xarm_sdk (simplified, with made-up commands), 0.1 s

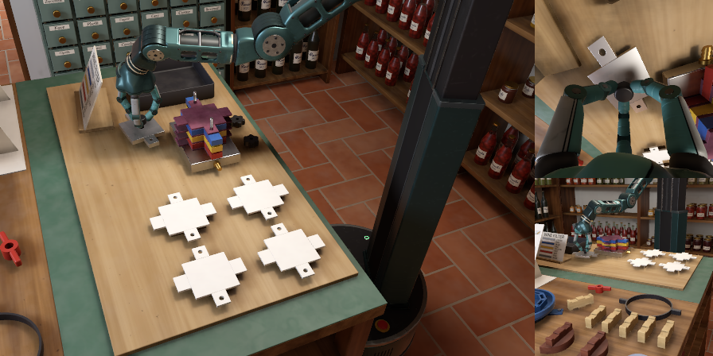R 663 42 66, 0 0 -100, -90 43 0, 22, tips 0 -19 151, 17 10 151, -17 10 151. Base. Camera 363 1169 856, -3 -76 -65, -100 -1 6
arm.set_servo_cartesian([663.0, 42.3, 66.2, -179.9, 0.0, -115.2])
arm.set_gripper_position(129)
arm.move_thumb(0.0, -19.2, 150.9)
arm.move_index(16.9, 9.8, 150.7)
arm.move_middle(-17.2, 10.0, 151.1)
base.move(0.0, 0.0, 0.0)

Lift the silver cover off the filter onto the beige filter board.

arm.set_servo_cartesian([663.0, 42.3, 60.6, -179.9, 0.0, -114.7])
arm.set_gripper_position(45)
arm.move_thumb(0.0, -11.2, 146.9)
arm.move_index(6.9, 3.3, 145.2)
arm.move_middle(-6.7, 3.0, 145.1)
